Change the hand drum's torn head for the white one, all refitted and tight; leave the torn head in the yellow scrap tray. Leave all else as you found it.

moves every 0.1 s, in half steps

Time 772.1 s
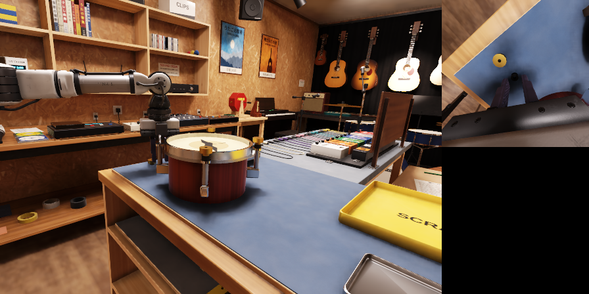C514 R456556426500600500593500537027e376504384

R517422494500526500500e517456502
R526404489500536500509e527456503
R536398484500542500500e534448501
R546406480500546500511e543452501
R564422472500548500500e558460502
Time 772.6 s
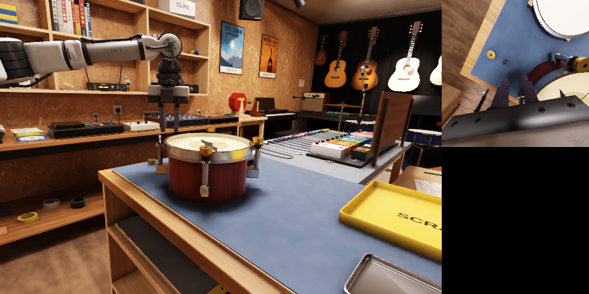C514 R466531422500600500600500501027e384491384

R582444464500548500512e569472501
R593470460500546500500e582486502
R599488457500544500500e585494499
R601498454500542500500e586496495
R603502456501540499500e587498490
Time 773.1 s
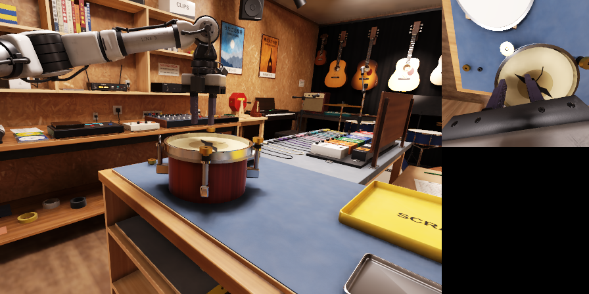C514 R492525411500600500591500459039e406487384

R603502456501540499500e590500485
R600502456500540500503e595500479
R600502456500540500500e594500472
R597502459501540499500e592500468
R583502465501534499500e579500467
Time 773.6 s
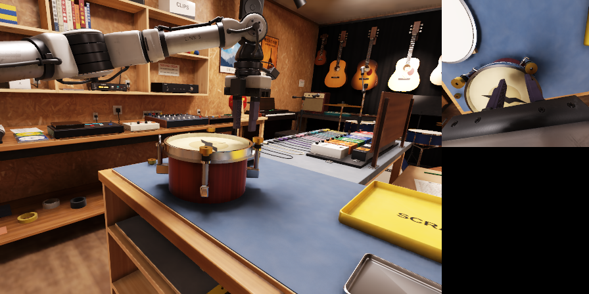C514 R519526399499600500570500428042e432487378

R564502472501526499500e562498470
R536500484501514499500
hold
hold
hold
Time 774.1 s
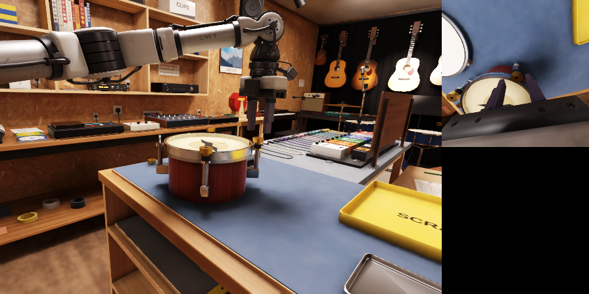C514 R525526397500600500563500422042e440486373

hold
hold
hold
R501512499
R503524497
R501530499
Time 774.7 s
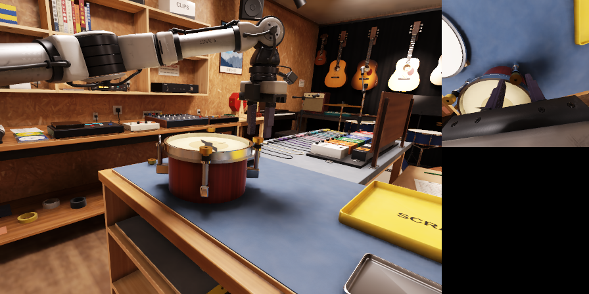C514 R526529396500600500563500423042e440488374

R500524500500500500460
R499514499500500500460
R499504499500500500460
R500500500500500500464
hold
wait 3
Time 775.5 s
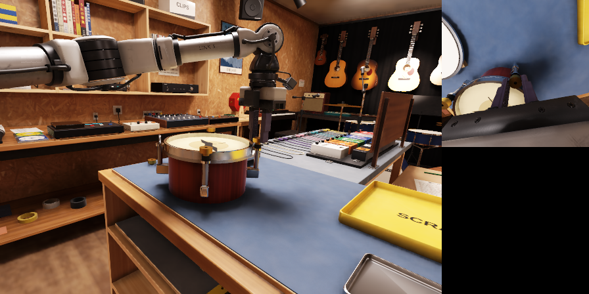C514 R525532396500600500563500423026e439490375

R500500500500452500500
R500500500497402500500e500498500
R500500500497384500500
R500500500500384500500e500496500
R500500500500384500500
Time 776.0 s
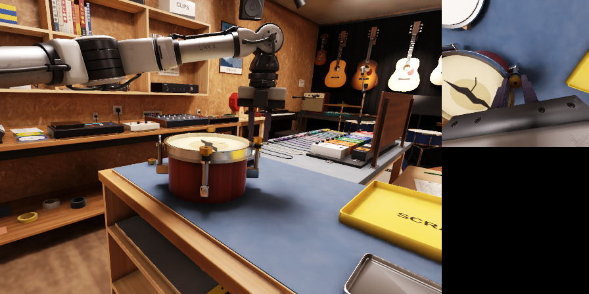C514 R525532396500600500600500490026e439489375

R501500501500384500500e499494499
R501500501499384499500
R501500501499384499500e500496500
R501500501499384499500
R501500501499384501500e498492496
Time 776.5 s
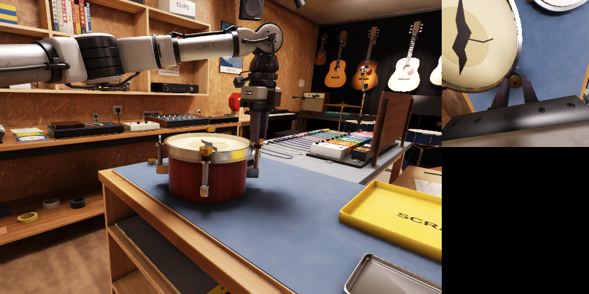C514 R525532396500600500555500584026e439489375

R501500501497384500500
R501500501499382499500
R501500501499382499500e500494500
R501500501499384499500
R501500501499384499500
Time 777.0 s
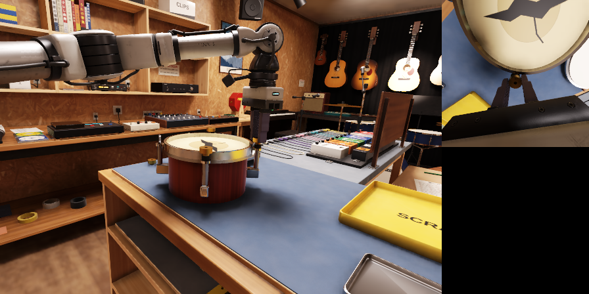C514 R525532396500600501451499587026e439487374

R501500501499384499500e501492499
R501500501499384499500
R500500503499384499500
R500500503499384499500e500492500
R500500503499382499500
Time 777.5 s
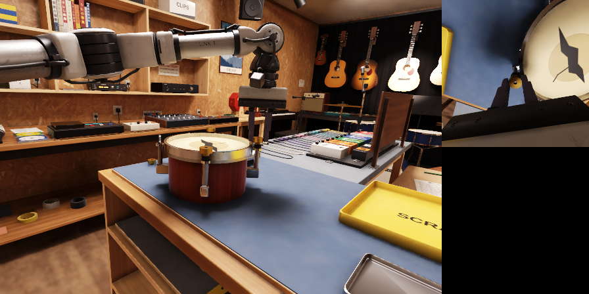C514 R525532396499600500400499497026e439486374

R500500503499382499500
R500500503499384499500e497494500
R500500503500384500500
R500500503500392500510e501492499
R500500503500432500500
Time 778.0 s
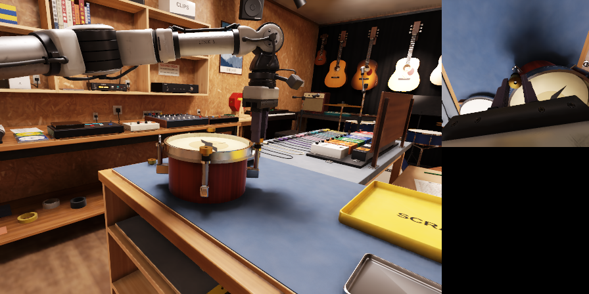C514 R526532396500600500455500411026e439484374

R499500501500474500500
hold
R500498500
hold
hold
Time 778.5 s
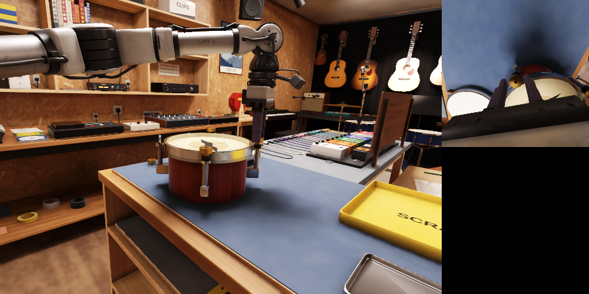C514 R525531396500600500465500406036e439484374

hold
R500500500500548500500
R500500500500598500500e500502500
R500502500500616500500
R500500500503616500500
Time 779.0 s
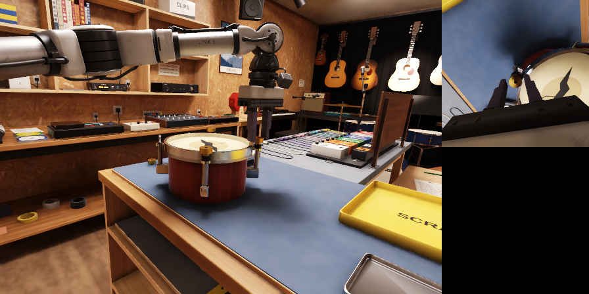C514 R525531396500600500420500440036e439485374

R500500500503616500500e501504501
R500500500500616500500
R500500500500616500500e500502500
R500502500500616500500
R500498500503616500500
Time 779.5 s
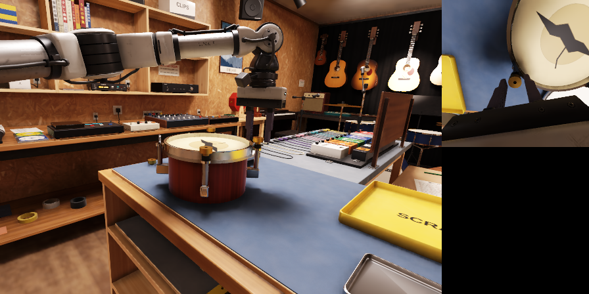C514 R525532396500600500410500543036e439486374

R500500500503616500500e501502501
R500500500500616500500
R500500500500616500500e500502500
R500502500500616500500
R500500500503616500500
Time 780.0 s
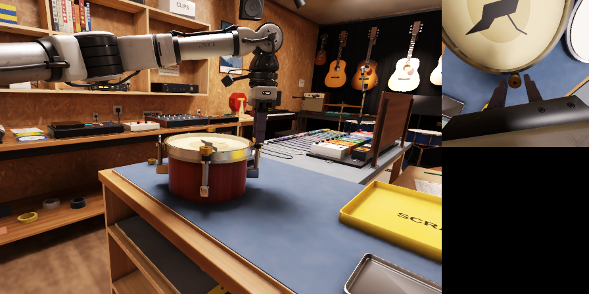C514 R525532396500600500508500600036e439488374

R500500500503616500500e501504501
R500500500500616500500
R500498500500616500500e501498499
R500500500501616499500
R500500500501616499500e501500501
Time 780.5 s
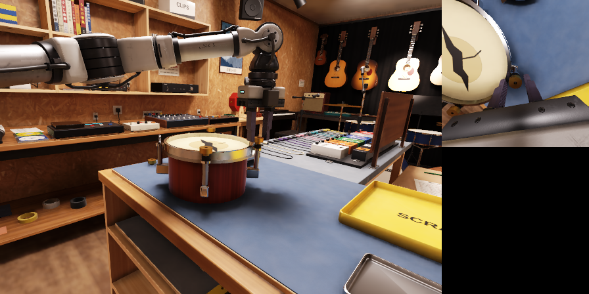C514 R525531396500600500592500539036e439489375

R500500500500616500500
R500500500503616500500
R500500500503616500500e500500500
R500500500500616500500
R500500500500608500464e503500500
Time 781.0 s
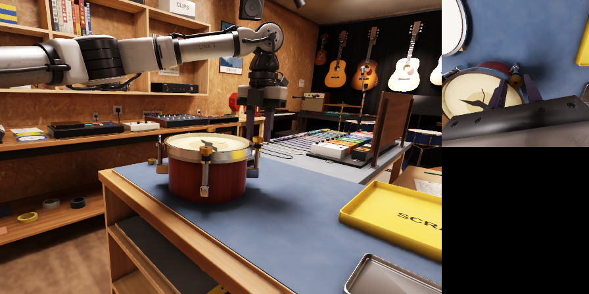C514 R525531396500600500578500437036e440489375

R500502500500568500500
R500500500500526500500
hold
hold
hold
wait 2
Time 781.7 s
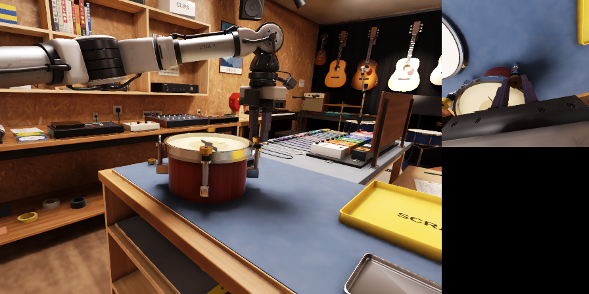C514 R525531396500600500563500422026e440490375

R500500500500450500500
R500500500500400500500e497496500
R500500500500382500500
R500500500500380500500
R500500500499380499500e499494501
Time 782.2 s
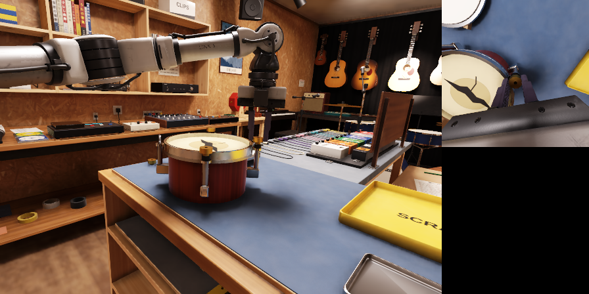C514 R525531396500600500600500493026e439490375

R500500500497380500500
R500500500497380500500
R500500500500380500500e500496500
R500500500500380500500
R501500501500380500500e501494499
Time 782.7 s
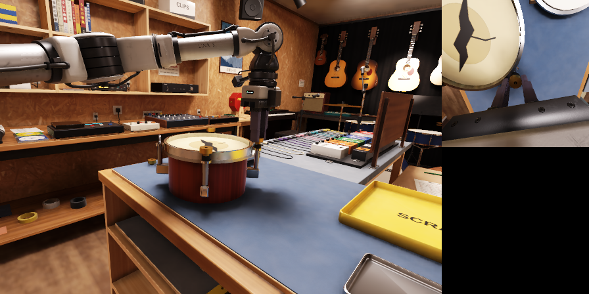C514 R525531396500600500559500581025e439488375

R501500501497380500500
R501500501497380500500e500492497
R501500501500380500500
R501500501500380500500
R501500501499380499500e500494500
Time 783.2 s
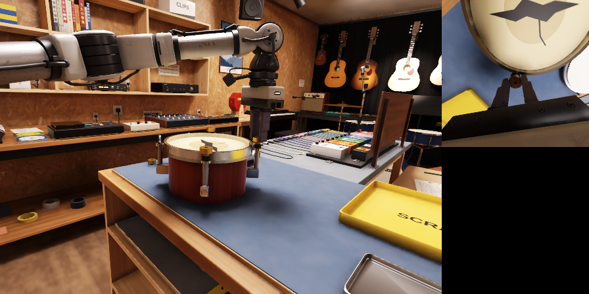C514 R525531396500600500453500588025e439487374

R501500501499380499500
R501500501499380499500e499490499
R501500501499380499500
R500500503499380499500
R500500503499380499500e500494500
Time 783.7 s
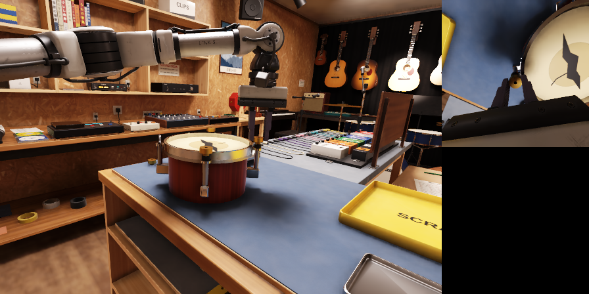C514 R525531396500600500401500485025e439486374

R500500503499380499500
R500500503500388500510
R500500503500430500500
Re499492499
R499500501500496500500
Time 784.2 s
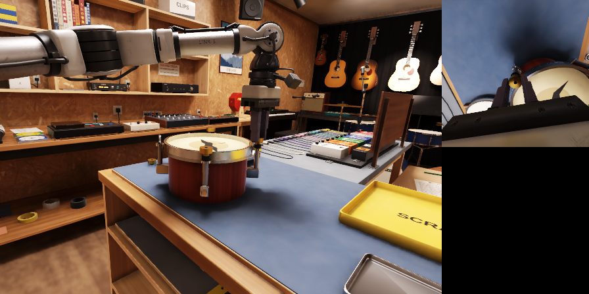C514 R526531396500600500439500421028e439484374

hold
hold
hold
hold
R500500500500548500500
R500500500501596499500
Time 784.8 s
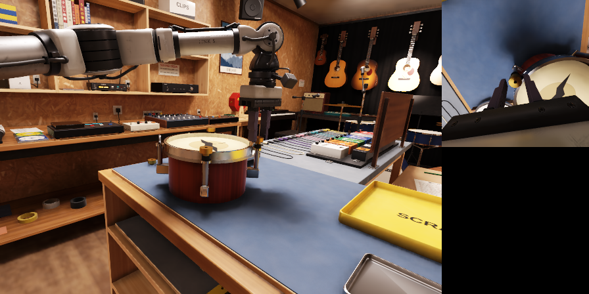C514 R525531396500600500422500438035e439484374

R500500500501612499500e500504503
R500500500500614500500
R500500500501614501500e503504500
R500502500501614501500
R501500501501614499500e501504501
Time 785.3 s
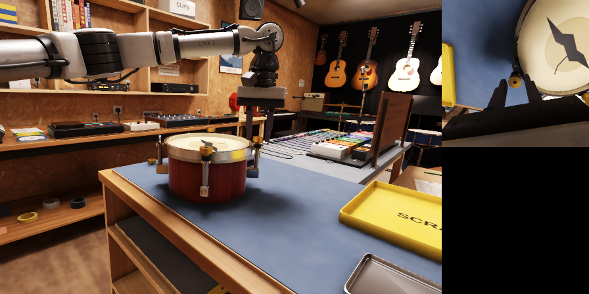C514 R525531396500600500408500538035e439486374

R500500500500614500500
R500500500500614500500e499500499
R501500499500614500500
R500498500503614500500
R500500500503614500500e499504501
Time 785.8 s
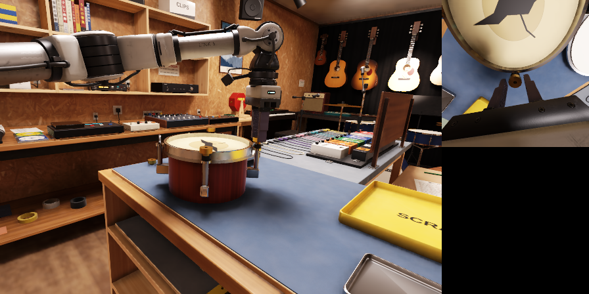C514 R525531396500600500489500599035e439488374

R500502500500614500500
R500500500500614500500e500502500
R500500500501614499500
R500498500501614499500e501502501
R500500500501614501500
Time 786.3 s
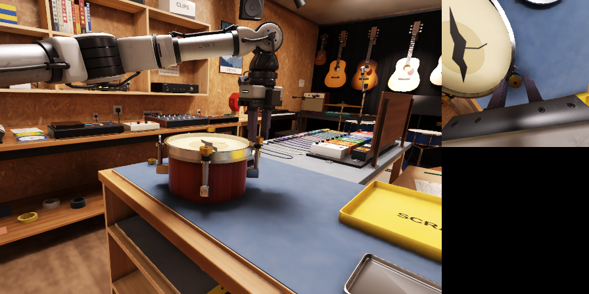C514 R525531396500600500582500557035e439489375

R500500500503614500500e500498500
R500500500501614499500
R500500500500614500500
R500500500500614500500e503502500
R500502500500606500465
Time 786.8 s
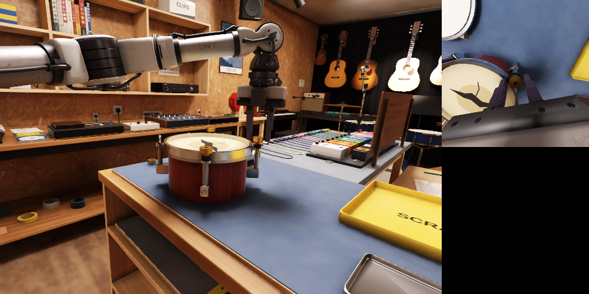C514 R525531396500600500590500456035e440489375

R500500500501566499500
R500500500500524500500
R500500500
hold
R500500500
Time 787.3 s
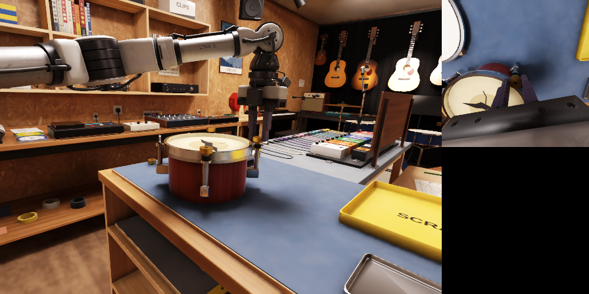C514 R525531396500600499579500439025e440490375

R500500500500492500500
R500500500500450500500e497494500
R500500500500406500500
R500500500500386500500
R500500500500380500500e500496500
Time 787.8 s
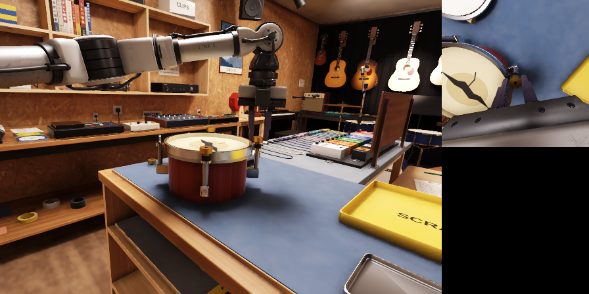C514 R525531396500600500600500504025e439489375

R500500500499380501500
R500500500497380500500e499492499
R500500500499380499500
R500500500500380500500
R501500501499380501500e503496497
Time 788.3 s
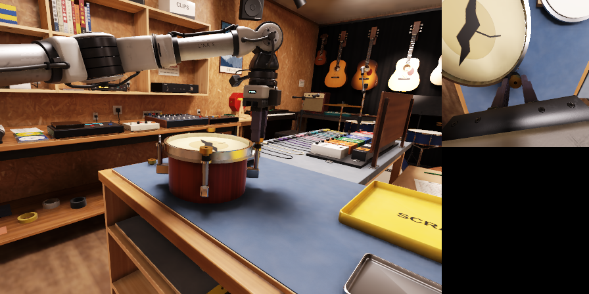C514 R525531396500600500540500592025e439488375

R501500501499380501500
R501500501500380500500e501494499
R501500501499380499500
R501500501499380499500e499490499
R501500501500380500500
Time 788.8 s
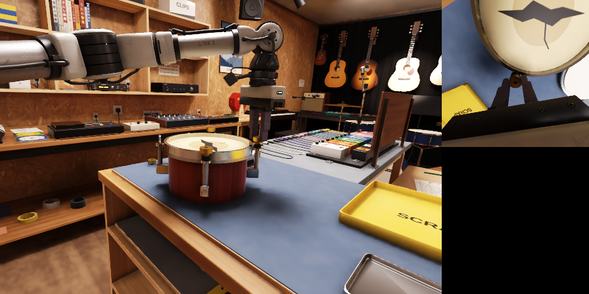C514 R525531396500600500434500575025e439487374

R501500501500380500500
R500500500499380499500e501496501
R500500500499380499500
R500500500499380499500e497492500
R500500500499380499500
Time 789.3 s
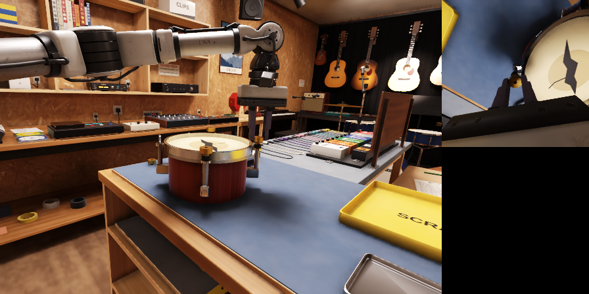C514 R525531396500600501404500473024e439485374

R500500500499380499500e499490499
R500500500499382499500
R500500500499390499511
R500500500499430499500
R501500501500474500500
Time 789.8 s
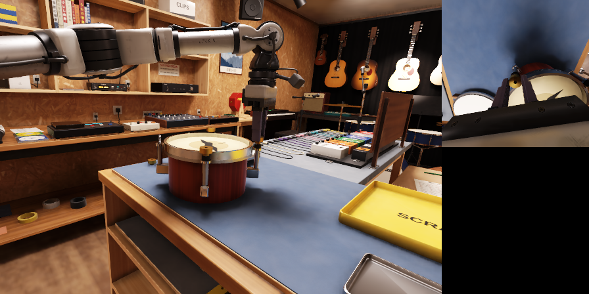C514 R525531396500600500458500409032e439484374

hold
R500500500
hold
hold
R500500500500548500500e500498500
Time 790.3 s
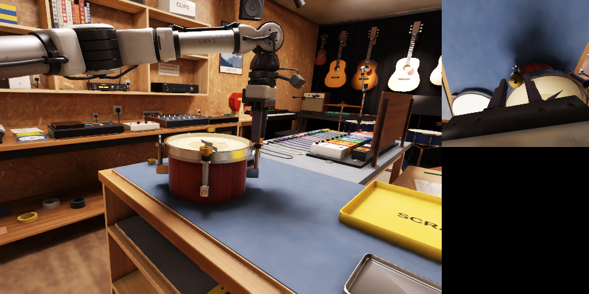C514 R525531396500600500458500409035e439484374

R500500500500596500500
R500500500500612500500e497502500
R500500500500614500500
R500500500500614500500
R500500500501614499500e497504503
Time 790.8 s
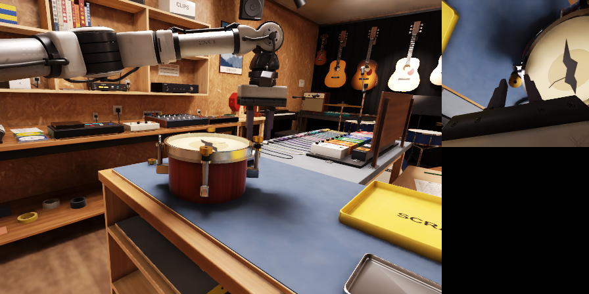C514 R525531396500600500400500495035e439486374

R500500500501614499500
R500498500501614501500
R500502500501614501500e503504500
R500502500500614500500
R500500500500614500500
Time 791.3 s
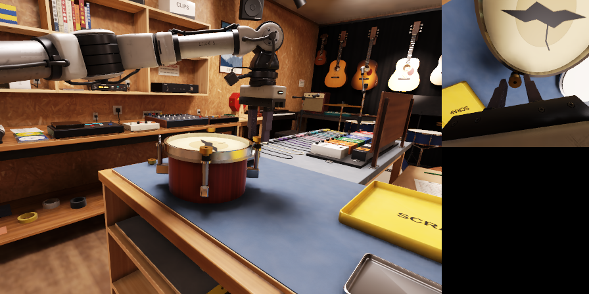C514 R525531396500600500448500585035e439487374

R500500500501614499500e499502501
R500500500501614499500
R500498500503614500500
R500500500501614501500e504502498
R500500500500614500500
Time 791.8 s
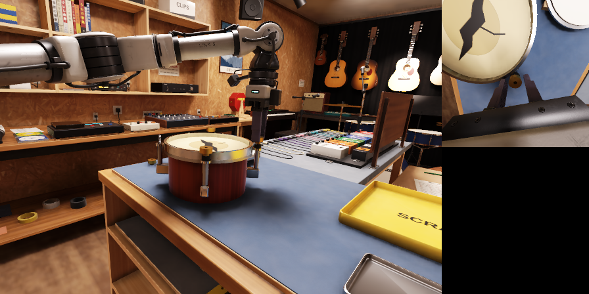C514 R525531396500600500550500586035e439488374

R500500500501614499500e499498501
R500500500501614499500
R500500500501614501500
R500500500501614501500e501502499
R500500500501614499500
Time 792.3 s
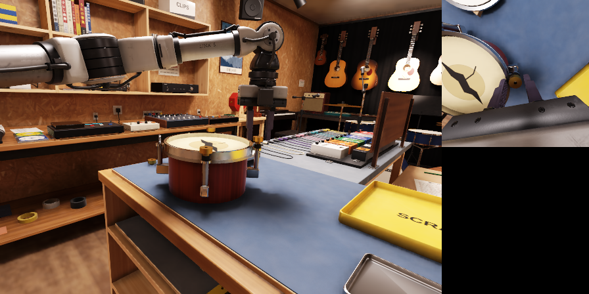C514 R525531396500600500600500508035e440489374

R500500500501606499465
R500502500500566500500e503500500
R501500499500524500500
R500498500
hold
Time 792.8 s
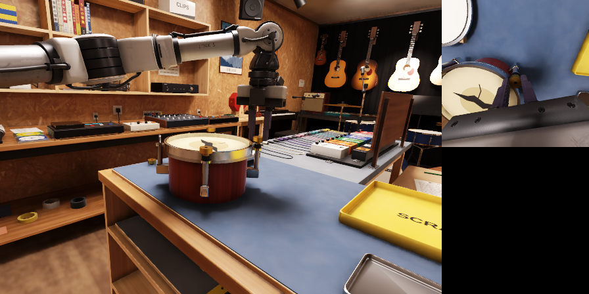C514 R525531396500600500591500458024e439489375

hold
R500500500500492500500
R500500500500450500500
R500500500499406501500e500494497
R500500500499386501500
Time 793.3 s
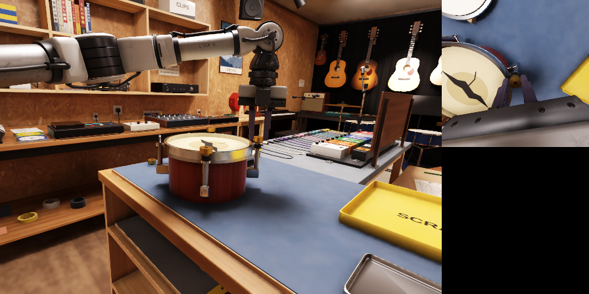C514 R525531396500600500600500504024e439489375

R500500500497382500500
R500500500499382499500e499496501
R500500500500382500500
R500500500499382501500
R501500501497382500500e501496499
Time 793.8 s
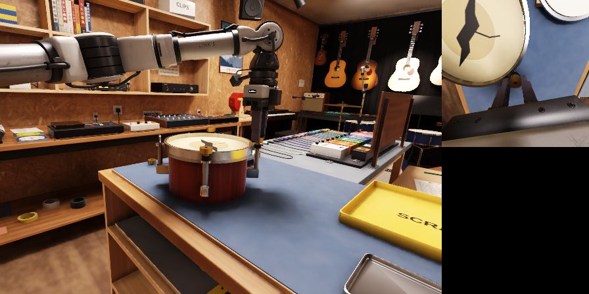C514 R525531396500600500541500591024e439488375

R501500501499382499500
R501500501500380500500
R501500501497380500500e500494497
R501500501499382499500
R501500501499382499500
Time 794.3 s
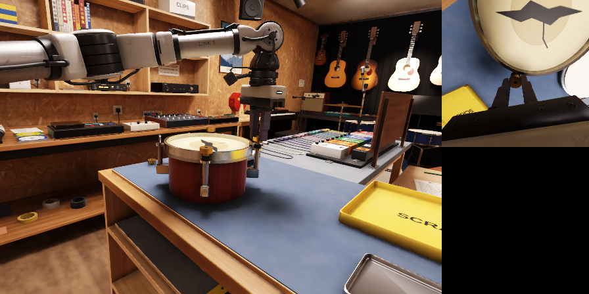C514 R525531396500600500437500577024e439487374

R501500501499382499500e500494500
R501500501499382499500
R501500501499380499500e499492499
R501500501499380499500
R500500503499382499500e500494500
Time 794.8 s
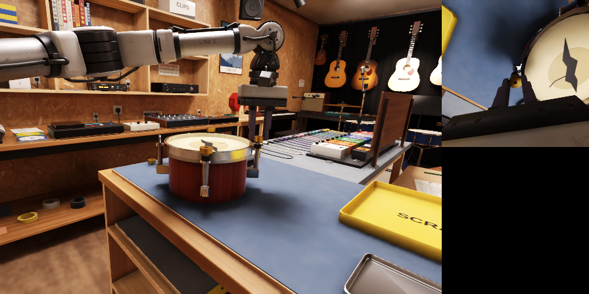C514 R525531396499600501401500488024e439485374

R500500503499382499500
R499500501499382499500e497492500
R500500500499382499500
R500498500500390500500
R500496500500430500500e501490499
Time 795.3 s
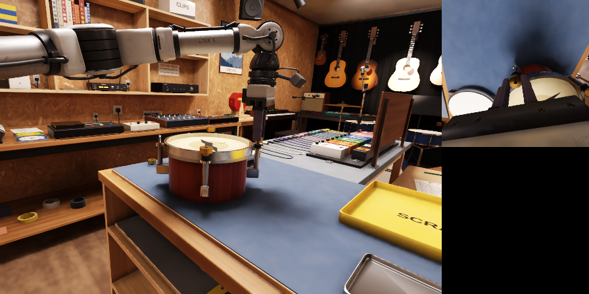C514 R525531396500600500470500405024e439484374

R500492500500474500500
hold
hold
hold
R500486500
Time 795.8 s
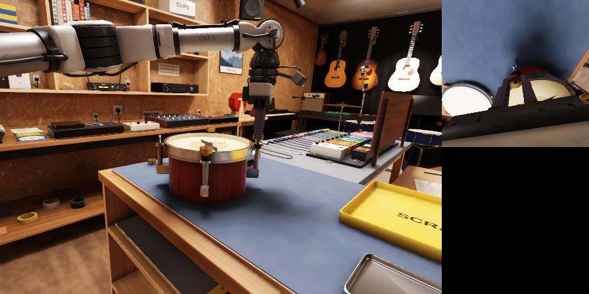C514 R525529396500600500475500403024e439483373

R500470500
R500462500
R500464500
R500476500
hold
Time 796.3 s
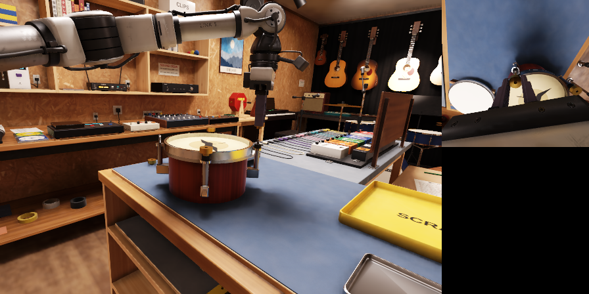C514 R525521396500600500475500403024e440480372

hold
hold
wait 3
R499502477500522500500
R498504452500546500500
R497506432500566500500e483498509
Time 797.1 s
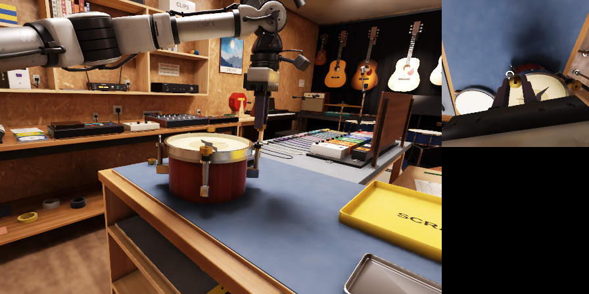C514 R525522391500600500459500409024e438480373

R498506419500578500500e486496506
R496506412500582500500e489498506
R495506411499584501500e496504504
R495508414499586501500e500510503
R498510417499586501500e506510500
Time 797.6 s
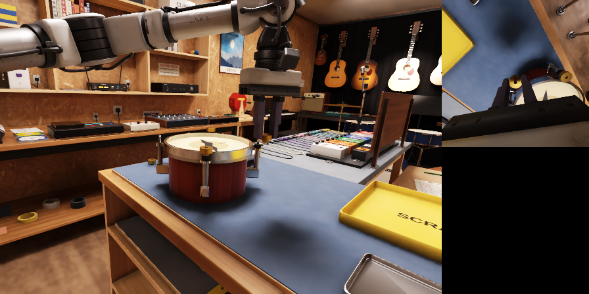C514 R525524366500600500404500472024e436480374

R498516422500584500500e508512500
R497524429500584500500e511516499
R496538439500584500500e509526502
R498546449500584500500e511530502
R500558459500584500500e510538504
